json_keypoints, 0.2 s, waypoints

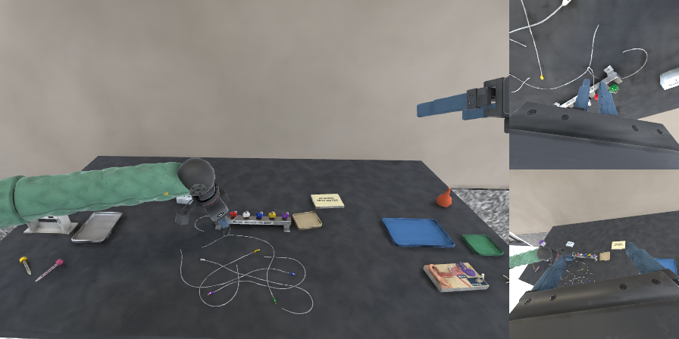R 631 -222 446, 71 55 -45, 53 -83 -18, 110. L 720 220 62, 35 -14 -93, 70 70 16, 16. Camera 150 16 590, 85 16 -51, 18 -98 0
{"right": {"points": [546.7, -287.1, 499.8, 596.9, -167.7, 457.0, 665.8, -275.5, 434.2]}, "left": {"points": [677.7, 236.3, 173.4, 732.3, 232.4, 65.1, 707.0, 207.1, 59.3]}}

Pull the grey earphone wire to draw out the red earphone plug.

{"right": {"points": [546.5, -287.0, 499.8, 596.8, -167.6, 457.0, 665.7, -275.5, 434.3]}, "left": {"points": [679.2, 241.4, 165.7, 732.6, 233.8, 57.0, 710.9, 205.0, 54.4]}}
